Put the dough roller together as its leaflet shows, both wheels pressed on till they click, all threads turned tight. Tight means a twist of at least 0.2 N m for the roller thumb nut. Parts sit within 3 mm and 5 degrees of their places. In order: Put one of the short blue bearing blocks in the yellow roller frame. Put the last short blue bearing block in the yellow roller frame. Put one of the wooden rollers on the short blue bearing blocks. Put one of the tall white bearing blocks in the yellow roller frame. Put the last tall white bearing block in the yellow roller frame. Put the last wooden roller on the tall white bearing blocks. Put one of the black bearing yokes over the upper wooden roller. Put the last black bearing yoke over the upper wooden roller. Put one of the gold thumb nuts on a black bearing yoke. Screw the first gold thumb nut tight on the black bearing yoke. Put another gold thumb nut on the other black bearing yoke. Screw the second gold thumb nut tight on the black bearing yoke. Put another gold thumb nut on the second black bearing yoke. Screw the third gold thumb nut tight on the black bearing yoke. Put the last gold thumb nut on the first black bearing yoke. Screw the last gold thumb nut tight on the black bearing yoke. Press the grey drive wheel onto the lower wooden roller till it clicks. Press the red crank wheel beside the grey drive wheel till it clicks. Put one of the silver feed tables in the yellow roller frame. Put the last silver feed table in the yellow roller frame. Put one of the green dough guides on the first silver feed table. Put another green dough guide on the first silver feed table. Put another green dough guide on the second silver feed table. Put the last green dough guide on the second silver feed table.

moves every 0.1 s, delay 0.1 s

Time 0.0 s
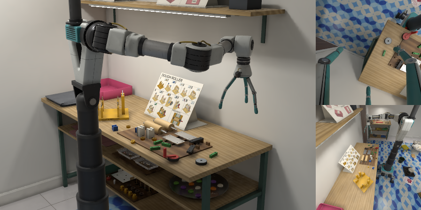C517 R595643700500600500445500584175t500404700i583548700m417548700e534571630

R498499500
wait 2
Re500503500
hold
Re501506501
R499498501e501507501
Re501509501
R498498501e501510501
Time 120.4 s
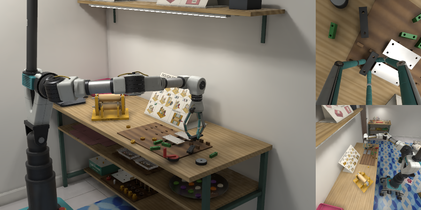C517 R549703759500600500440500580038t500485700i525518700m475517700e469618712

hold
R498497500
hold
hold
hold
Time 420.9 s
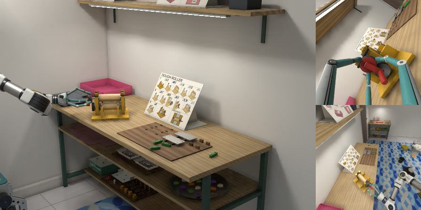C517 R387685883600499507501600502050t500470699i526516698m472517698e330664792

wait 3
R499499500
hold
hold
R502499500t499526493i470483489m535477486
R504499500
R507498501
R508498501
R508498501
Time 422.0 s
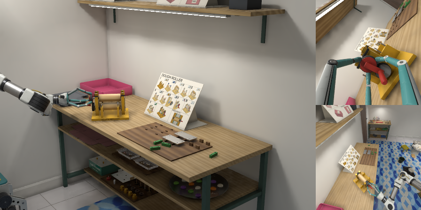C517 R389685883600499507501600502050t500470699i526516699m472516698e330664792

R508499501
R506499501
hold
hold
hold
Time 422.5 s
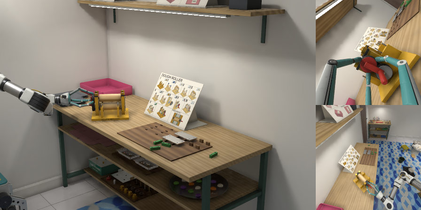C517 R391685883600499507501600502050t500470699i527516698m472516698e331663792

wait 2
R500498499
R498498499
R495498499
R493499499
R493499499
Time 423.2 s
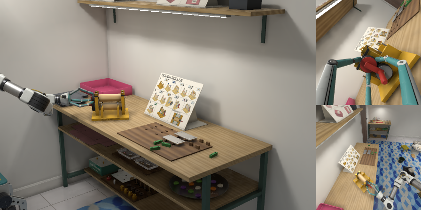C517 R391685883600499507500600502050t500470699i526516699m472516698e330663792

hold
hold
R496498500
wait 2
R499498500
R501498500
hold
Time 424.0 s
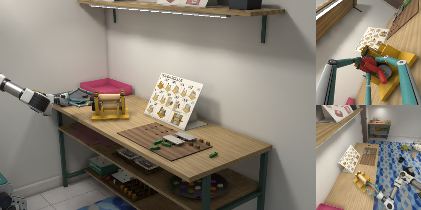C517 R390685883600499507500600502050t500470699i526516699m472516698e330664792

R501498500
hold
hold
Rt499526493m534477487
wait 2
R499499500t499513497i484491496m518488495
Rt500499500i500500501m500500501
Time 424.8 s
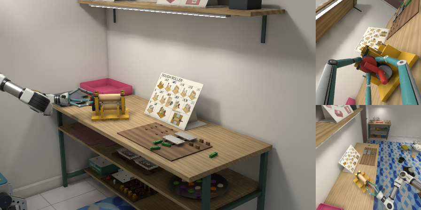C517 R390685883600499507501600502051t500469699i527516699m471517698e330664792

Ri501500500m499500500
Rt500498500i501500500m499500500
Rt500498500i501501500m499500500
Rt500498500i502501500m499501500
Rt500492500i508504500m493504500
Rt500492500m492504500
Rm495503500
Rm499500500
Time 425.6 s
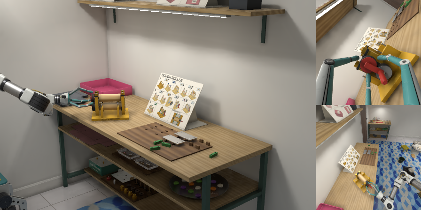C517 R390685883600499507501600502070t500459699i535521699m463522699e330664792

Rm501499501
Rt500499501
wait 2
R492498500
R485498499
R479496499500500501500
R477493498499500504500
R479487499499500511500e503491497
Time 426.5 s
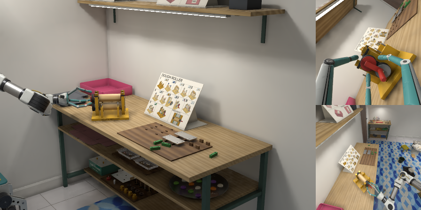C517 R387685883600499507500600502072t500457700i536521699m463521700e330664792

R482481499498500520500
R486475499498501531500
R487472500497500540500
R488470500497500546500
R488471501496499548500
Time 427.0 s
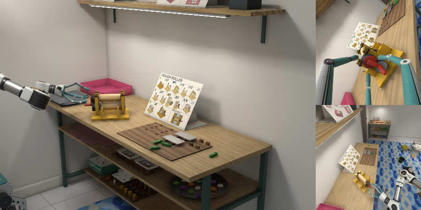C517 R381680882596528506471596500072t500457700i536521699m463521700e332658790

R489472501496499549500
R490474501496499550500e512456509
R490474501496499551500e512447510
R490474501497499551500e511441512
R490473501498499549500e509441515
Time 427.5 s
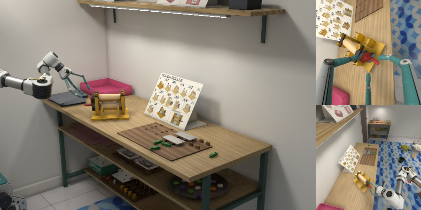C517 R377674882559581502419559496072t500457700i536521699m463521700e337642793

R490474501498499545500e506445516
R490477501499499536500e503454514
R491481501500499526500e501464511
R493488501500500516500e500477507
Re500486504
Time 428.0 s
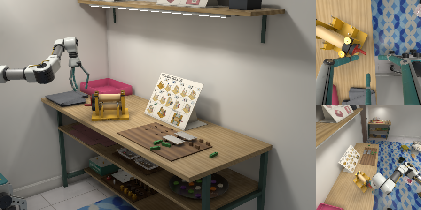C517 R371666882507600500400507494072t500457700i536521699m463521700e339622798

hold
hold
hold
hold
Rt500513500i512507501m488507500
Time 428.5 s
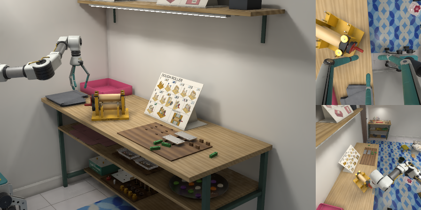C517 R369665882500600500400500494072t500457700i536521699m463521700e339618799

Rt500510501i516509500m484509500
Rt500510501i516509500m484509500
Rt500510500i515509499m485509499
Rt500511500i512507500m488507500
Rt500512500i509505500m490506500
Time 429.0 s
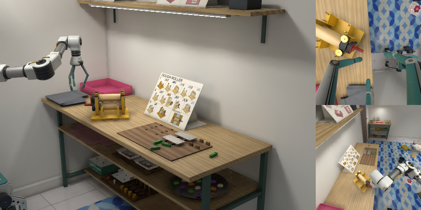C517 R369665882500600500400500494093t500474701i557533699m442533700e339618799

Rt500511499i507504500m493504500
Rt500512498i507504500m493504500
Rt500512498i506504500m494504500
Rt500511498i506503500m494504500
Ri505503500m494504500
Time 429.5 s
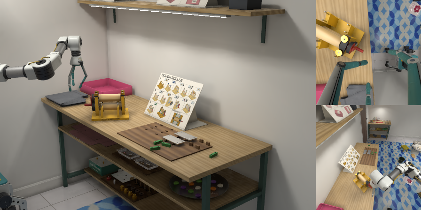C517 R369665882500600500400500494099t500493699i569540700m430540700e339618799

Rt500504499i505503500m495503500
Ri504502500
hold
hold
B502497500
B504491500
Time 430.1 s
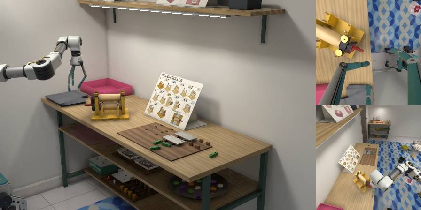C517 R369665882500600500400500494105t500498697i576543700m424544700e339618799

B508484500
B511478500
B514473500
B517468500
B520462500
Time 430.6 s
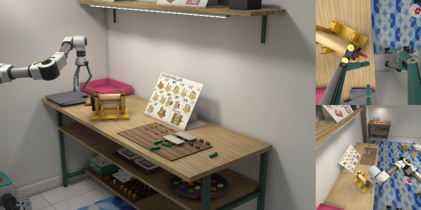C517 R380665877500600500400500494105t500498697i576543700m424544700e348618794

B522457501
B525453501
B527449500
B529446500
B531443500
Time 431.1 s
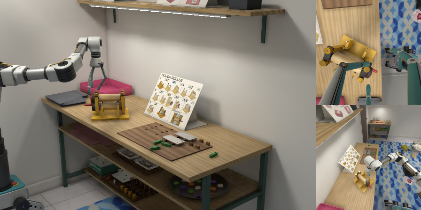C517 R406665866500600500400500494105t500498697i576543700m424544700e373618783

B532440500
B533437501
B533436501
B534436500
B534436500
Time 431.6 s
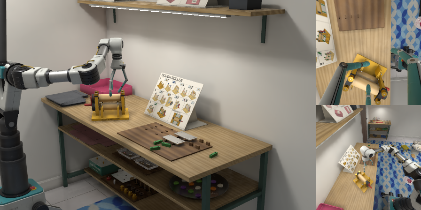C517 R441665850500600500400500494105t500498697i576543700m424544700e407618768

B534436500
B533437501
B532439501
B531441500
B529444500
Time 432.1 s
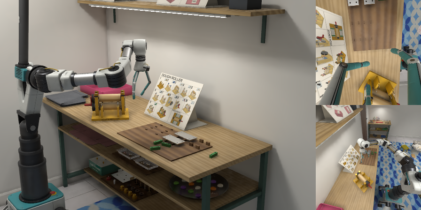C517 R476665835500600500400500494105t500498697i576543700m424544700e443618753

B527447500
B526451500
B524456500
R498499501 B521461501
B518466501
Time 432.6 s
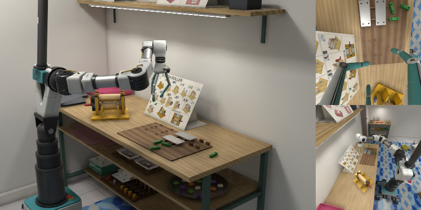C517 R504665823500600500400500494105t500498697i576543700m424544700e472618741

B515471500
B512476500
B509482500
B506489500
B503495500
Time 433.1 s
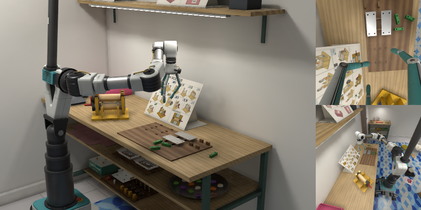C517 R518665817500600500400500494105t500498697i576543700m424544700e487618734

hold
hold
hold
hold
hold
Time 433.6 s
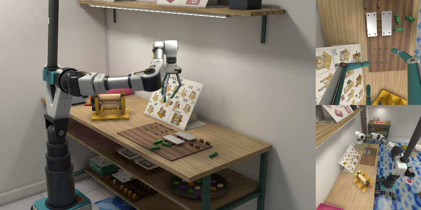C517 R518665817500600500400500494105t500498697i576543700m424544700e488618734

R499494498
R498491496500501500500e498492495
R497494489500507500500e496491487
R496503480500514500500e494496477
R496514470500526501500e492504468
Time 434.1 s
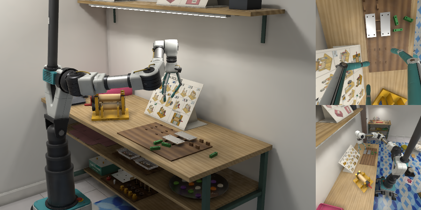C517 R518663815500600500400500497105t500498697i576543700m424544700e488616732

R495521464500535501500e490510462
R495524462500543501500e488512459
R495524463501547501500e487511461
R495523464501549501500
R495522466501550502500
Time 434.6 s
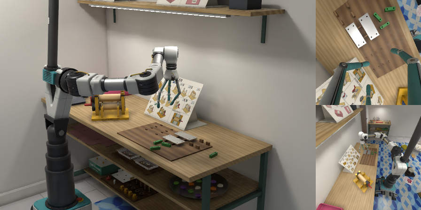C517 R517672801499600501411499546105t500498697i576543700m424544700e484619719

R494522467501550502500
R494521468501550501500
R495520468501550501500
R495520468501551501500
R495520469501551501500
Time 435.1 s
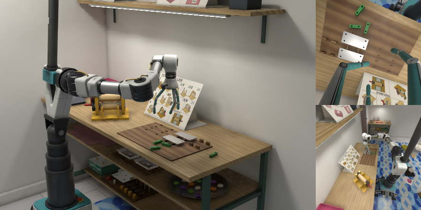C517 R515680788499600503461496592105t500498697i576543700m424544700e478623705

R495521469501551500500
R494521468501550500500
R494522466501550499500
R494523464502550499500
R494524463502550499500
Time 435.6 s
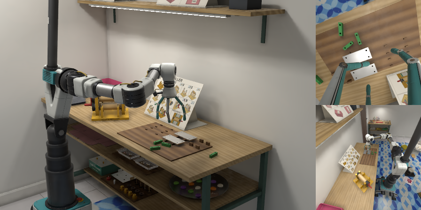C517 R514689776502600505528495596105t500498697i576543700m424544700e470626693

R494525461501547499500
R494526462501542500500
R495527470501531500500
R496526479500519500500
R497519489
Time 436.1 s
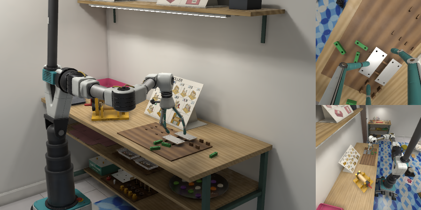C517 R512699761505600505575493565105t500498697i576543700m424544700e459627681

R498511496500504499500
hold
hold
R499500500500500500500
R499500500
hold
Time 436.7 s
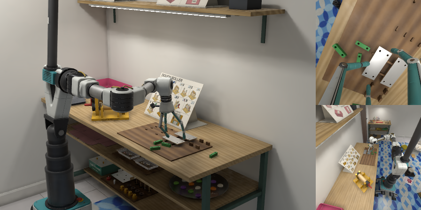C517 R512704760506600504579493561105t500498697i576543700m424544700e457627680

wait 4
R498499501
hold
hold
hold
R498505502
R498512502
R498519502
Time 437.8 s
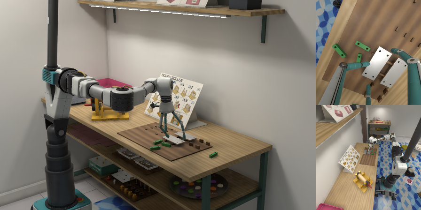C517 R512704760506600504579493561105t500498697i576543700m424544700e457627680

R499521502
R500517502
R501511502
hold
R500502502
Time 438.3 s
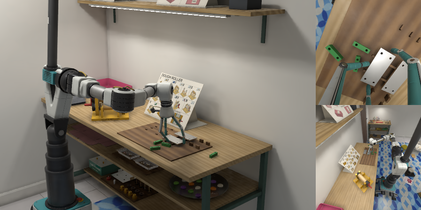C517 R512711761506600504579493561105t500498697i576543700m424544700e458628681

hold
hold
hold
hold
Ri493496501m506496501
hold
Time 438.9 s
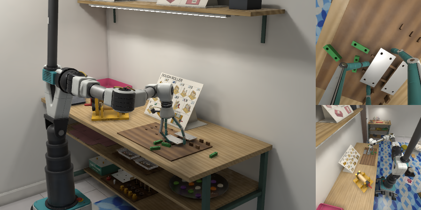C517 R513712761506600504579493561105t500498698i575543700m424544700e459628681

Ri493496501m506497501
Ri494497500m506497500
Rt500501501i493497501m507497501
R498499500
Rt500502500i494498501m506498501
Rt500502499
Rt500502498
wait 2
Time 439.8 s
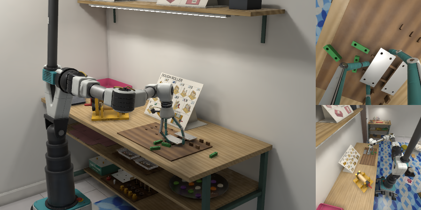C517 R512712761506600504579493561096t500499698i570539700m428540700e459628681

hold
R499493500
R499487500
R499480500
R498476501
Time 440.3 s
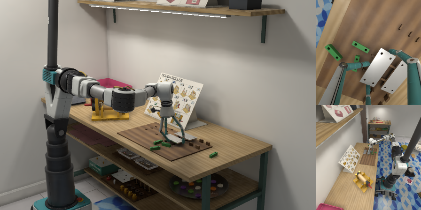C517 R512710761505600504579493561096t500499697i570539700m428540700e459628681

R499480501
hold
R499494500
hold
hold
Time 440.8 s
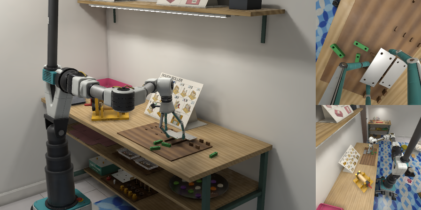C517 R512704761506600504579493561096t500499697i570539700m428540700e458628681

hold
hold
R498492501
R498486501
R498480502
R495478504500499500500
